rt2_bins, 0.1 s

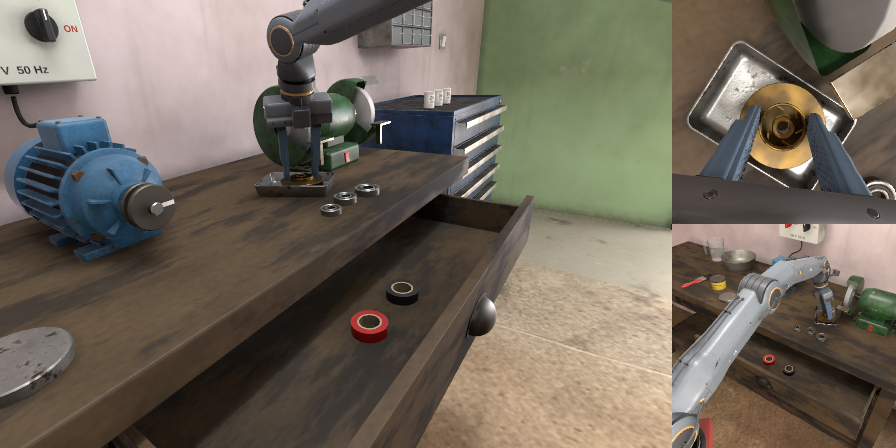R 663 614 201, 29 2 -96, 9 -100 0, 51. Camera -143 657 409, 91 -13 -39, -16 -99 -5

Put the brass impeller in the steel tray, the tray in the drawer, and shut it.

0 128 128 126 128 128 128 186
